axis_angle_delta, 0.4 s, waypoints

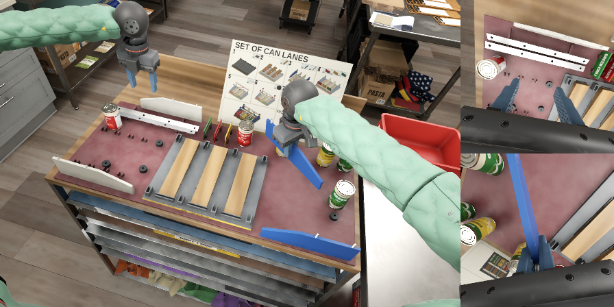R 791 -204 136, 11 -8 -99, -87 48 -14, 8. L 743 292 196, -1 0 -100, 24 -97 0, 60. Camera 190 -282 756, 60 27 -75, 48 -87 7

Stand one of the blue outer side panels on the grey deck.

right position: -6.9 4.4 -1.3; rotation: -0.14 -0.11 -0.98 38.3; gripper: 0.0
left position: 0.0 0.0 -0.1; rotation: 0.93 0.13 -0.34 0.1
